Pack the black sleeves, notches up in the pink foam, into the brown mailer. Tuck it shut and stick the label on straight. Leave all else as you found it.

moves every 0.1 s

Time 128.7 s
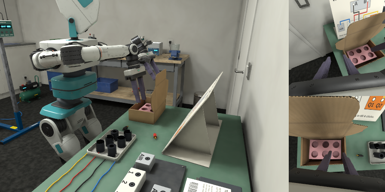C519 R497593491521597485446499416043e428527450 L523576546550579464441500419051e487549641

R482494458497515499500
R480502458496515497500
R477509458495515496500
R475513459495516496500
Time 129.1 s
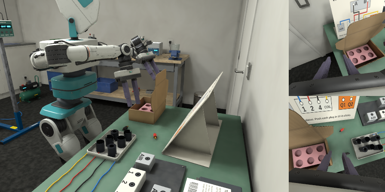C519 R488593473521595475428498431043e418527440 L523576546550579464441500419051e487549641

R475515458495516496500
R477514457495516496500
R478513455496516497500e475505485
R479511455497516498500e476505487
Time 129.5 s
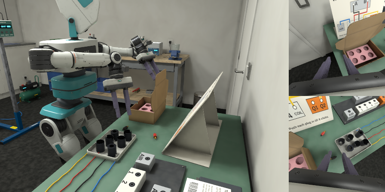C519 R478599453519591464413499451043e406530432 L523576546550579464441500419051e487549641

R480508454497516498500e476505488
R481508456497515498500e478505490
R489505473498509499500
R496502492499503500500
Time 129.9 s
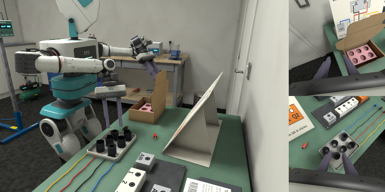C519 R470602436514590458405500469043e397532428 L523576546550579464441500419051e487549641

R500499500
hold
hold
hold
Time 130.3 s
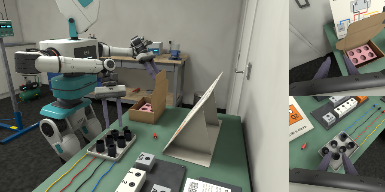C519 R470602436513590458405500469043e397532428 L523576546550579464441500419051e487549641

R500510502 L497498493495499507500
R499520503 L495496486491498513500
R499522501 L494495483489498515500
R500517500500500500481 L493495483489498515500
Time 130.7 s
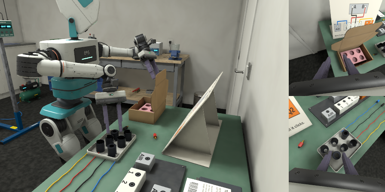C519 R470609437513590458405500469043e398534428 L521574540536581454445479419051e487550639

R500509500 L493494483489498514500
L494493483489497514500
L494493483489497515500
L494493483489498515500
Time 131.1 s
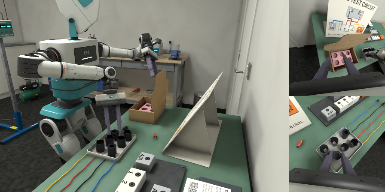C519 R470611437513589457405500469034e398535428 L518571532520579442456454422051e488553636

L494493483489498514500
L493493483489498514500
L493493482489498515500
R500497500 L494493482489497515500
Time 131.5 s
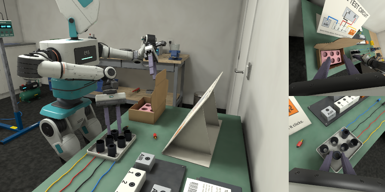C519 R470611437513590457405500469034e398535428 L515568525505571430472434431051e488556634

R500485500 L494492483490497514500
R500472501501500499500 L495491484489498514500
R502469504502500498500 L495491483489498514500
R504473507505501497500 L494492483489497514500
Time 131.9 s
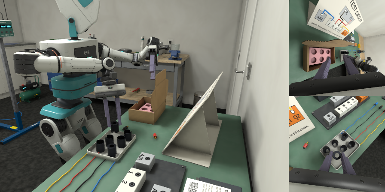C519 R471600438515590460405503469034e396532427 L512564517493559419491419442051e488561630

R507478512509501494500 L495491483489497515500
R510482517513501491500e485494496 L495491484489498515500
R510484520515501490500e484496496 L495491484489498514500
R511484521516500490500 L495490484489497514500
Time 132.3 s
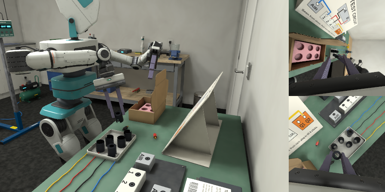C519 R475592446527594478406521473034e391530426 L510561510485542410512411456051e487567628

R511484522516500489500 L495491484489497515500
R511484521515501489500 L496491484489498515500
R511483521515501489500 L496491484489498514500
R512482521516501490500 L497491486490498513500
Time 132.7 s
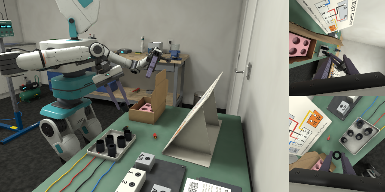C519 R480584455542591499411542482034e384532424 L508556503481523405534410472051e484574624

R512482521516500490500 L498494492494499508500
R511482521515500489500 L500498498498499503500
R511481521515501489500
R511480521516501489500
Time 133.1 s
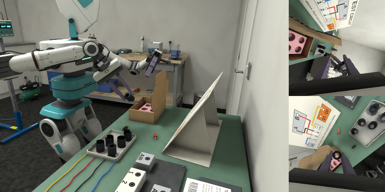C519 R485576465557580519419558495034e379534423 L508555502481518404539411475051e483576623

R511481520516500489500
R511481520516500489500
R510481520515501490500
R510480520515501490500
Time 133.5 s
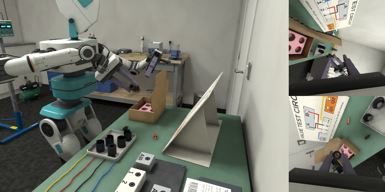C519 R490568474568564536429570511034e375537423 L508555502481518404539411475051e483576623

R510480520516501489500
R510479519516500489500
R510479518515500489500
R511481519514501490500
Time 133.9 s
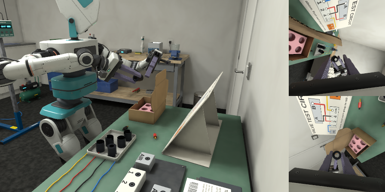C519 R494559482577542548442576529034e373540422 L508555502481518404538411475051e483576623

R515486525511501492500e511500501
R519491530508500495500e523496502
R513495520 L500501500
R504499506501500499500
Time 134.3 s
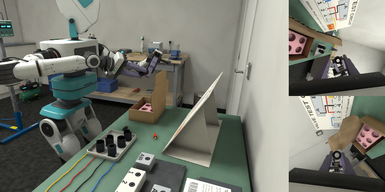C519 R501555492580532551446576536034e380540423 L508556502481518404539411475051e483577623

hold
hold
L496499495
L491499489
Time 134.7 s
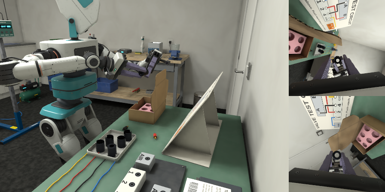C519 R500555491580532551447576536034e379540423 L507555500481518404538411475051e484576622

L490498487
L492499489
L493499491
L494500493
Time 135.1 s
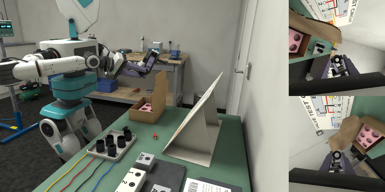C519 R500555491580532551447576536034e379540423 L503555495481518404538411475051e484576619

L496500496
hold
L500500500
L501500500500500500472
hold
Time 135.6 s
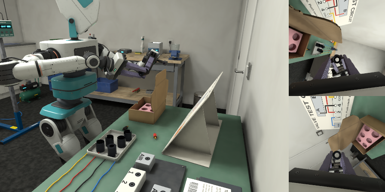C519 R500555491580532551447576536034e379540423 L503555495481518404538411475051e484576619

L500500500
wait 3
R500500500500500500510
R500500500500500500509
hold
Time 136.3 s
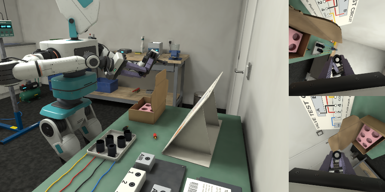C519 R500555491580531551447577536034e379540423 L503555495481519404538411475034e484576619

hold
hold
hold
R499500498 L501500501
R493500489 L505500506
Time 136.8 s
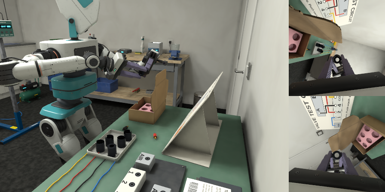C519 R500555491580531551447576536043e379540423 L503555495481519404538411475034e484576619

R486502479499500500500 L508500509501500499500
R485508475493498502500 L505500502505501495500
R488514474487495504500 L500501491510501491500
R490517473484494505500 L498502485513500488500
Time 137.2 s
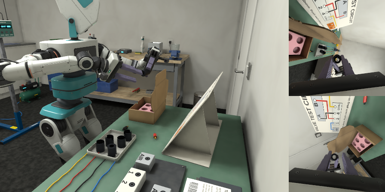C519 R494558481577539550443578526043e372541422 L505555495482527406532411468034e486571618

R491519473484494505500 L498502484513500488500
R491519473484494505500 L497503487513501488500
R491519473484494505500 L497506490513501488500
R491518473483494505500 L496510495513500488500
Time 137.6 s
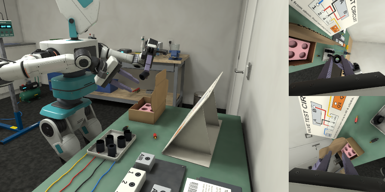C519 R490567469569556545436577502043e371541422 L504557489488549414515415450034e490559610

R491519472483495505500 L495514501513501488500
R491519472483495505500 L494519507513501488500
R492519472484494505500 L494522511514501489500
R492518472484494505500 L495524515514501490500
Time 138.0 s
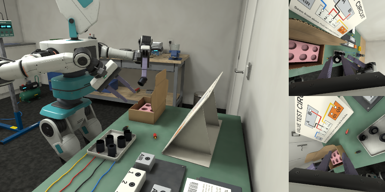C519 R486575456561571535432570477043e372540422 L501565492498567426499426433034e492552609

R491519471483495505500 L496526517514502489500e501494499
R490518470483495505500e500495501 L499525518514502489500e500496498
R490518471484494505500 L502523518514501489500e500493498
R491517471484495505500 L507521517514501489500
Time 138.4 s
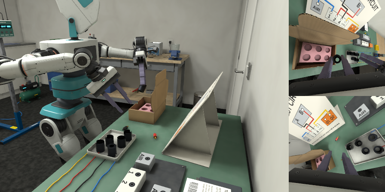C519 R482583443553582521431556455043e372538423 L501576499509581442487443419034e492549608

R491519471483495505500 L511520516514502489500
R492518470483494505500 L515518516514502489500
R491517470483494505500 L519515516514502488500
R491516471484495505500 L521514516513501488500
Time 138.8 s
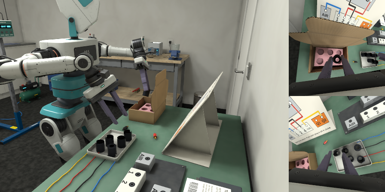C519 R478591430545589503432537436043e373538423 L507584506522589459476465410034e492545606

R491516471484495504500 L522514515513501489500
R492516471483494504500 L523513515514502489500
R491516471483494505500 L522513515513502488500
R491515471484495505500 L519515514512501489500
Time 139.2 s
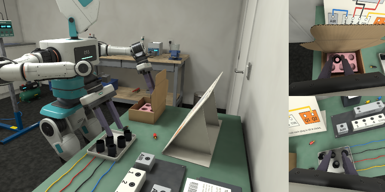C519 R474598417540590484437514424043e373539422 L517591513537590477469489406034e492543603

R492514473485495504500 L515518511510501492500
R495508483490497503500 L509523506505500495500
R499502494 L503527502501500498500
L500518501
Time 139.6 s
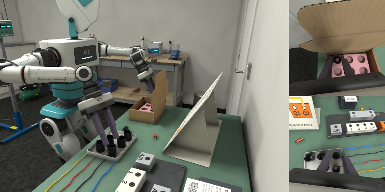C519 R472602409536589473440500420043e373540422 L522600516545588485468500405034e491546601

hold
hold
hold
hold
R500510501 L500502499
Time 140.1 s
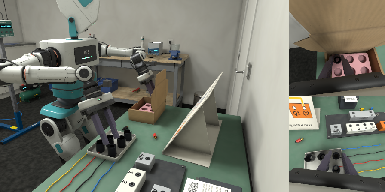C519 R472602409536589472440500420043e373540422 L521602516545588485468500405034e491546602

R500520501 L500506499
R500521500 L500510499
R500516500500500499481 L500512500
R500509501 L499512500
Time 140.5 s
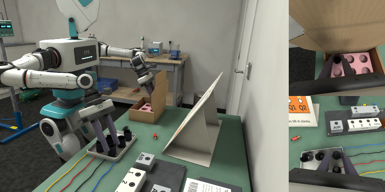C519 R472610410537589473440500420043e373542422 L521606516544588485468500405034e491548601

L500512500500500500510
L500508500500500500509
hold
hold
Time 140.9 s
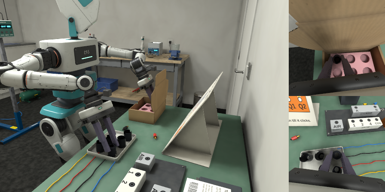C519 R472611410537589472440500420034e373543422 L521609516545588485468500405043e491550601

hold
hold
L500497500
L499486500
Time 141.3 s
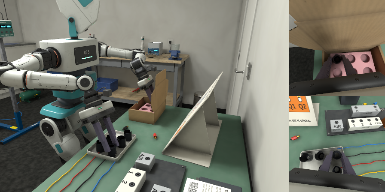C519 R472611410537589473440500420034e373543422 L521609516545588485468500405043e491550601

L497475500
L494473499496500503500
R500498500 L492476497491500506500
R500486500 L491481495488499509500
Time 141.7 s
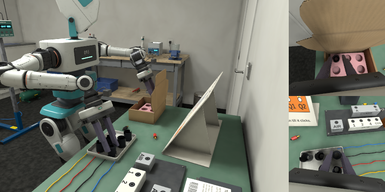C519 R472611410537589473440500420034e373543422 L519598515541589479468492405043e492546604

R500473500 L490483493487499510500
R501469503502500500500 L489483493486499510500
R503471508504500499500 L489482492485499510500
R508474516509501497500 L490482492485499511500
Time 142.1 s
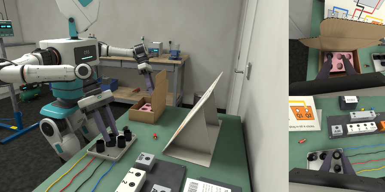C519 R473598411538589475440503420034e372540422 L514590512528588460473467409043e492548612

R511477523514501496500 L490482493486500511500
R512479525516501495500 L490482493486500510500
R512479527517501494500 L490482493486499510500
R512479528517502494500 L490481493485499510500
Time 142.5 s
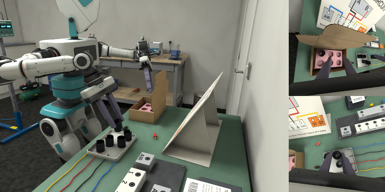C519 R478589422544590495440526425034e373539423 L510582509515580442481445419043e491552619

R512480529517502494500e502495501 L490481493485499510500
R512481530517501494500 L492481494486499510500e497510515
R512481530516501493500 L494480494486499510500e497507513
R510482531516500493500 L499479494485497510500
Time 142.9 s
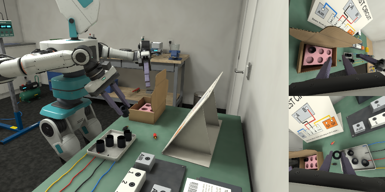C519 R483580435553583516441550436034e374538423 L506573506505567426492426433043e490556625

R510483532516500493500 L503481495486494510500
R510483532517501493500 L504482495486493509500
R510483533517501493500 L503483495486494509509
R510482533516500493500 L501486494486496509500
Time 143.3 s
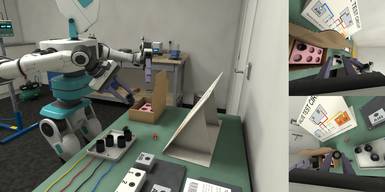C519 R487572450561571536447570452034e373539423 L508565504503550413510414451043e488562629

R510482532516500493500 L499489493485497509500
R510482532517501493500 L496492492485498510500
R509482531516501493500 L494493492485498510500
R508482530516501493500 L492493492485498509500
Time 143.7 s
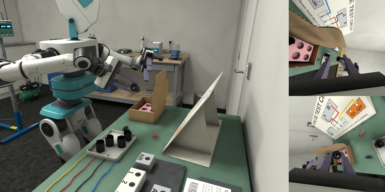C519 R492564464568553550455584471034e372541422 L506561501501530404525407472052e484570631

R507482530516501493500 L492494493485498509500
R505483528516502492500 L493494493485498510500
R504484526515502492500 L494494493486499509500
R506490530512502495500 L496497496492499505500
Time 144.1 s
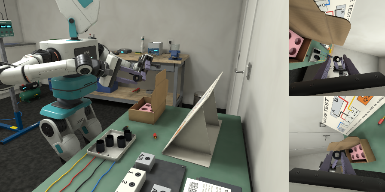C519 R495557477575532558465593494034e371544422 L503558497501508400538408493052e480580631

R510497533507501497500 L499499499497499502500
R508500522503501498500
R502499507
R499499500
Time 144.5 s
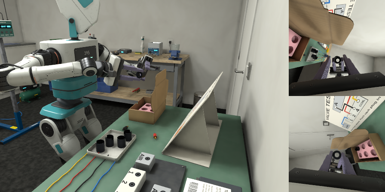C519 R497556486576526559467595501034e375545423 L503558497502505400540409496052e479581631

hold
L500500499
L498499494
L495499488
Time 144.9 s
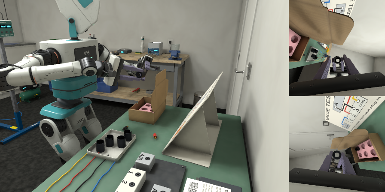C519 R497556486576526559467594501034e375545423 L502558496501505400540409496052e479581630

L494498486
L494498488
L495499490
L496499491
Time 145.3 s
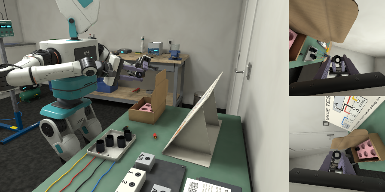C519 R497556486576526559467595501034e375545423 L500557491502505400540409496052e480581625

hold
R500500500 L499500499
hold
L500500500500500500472
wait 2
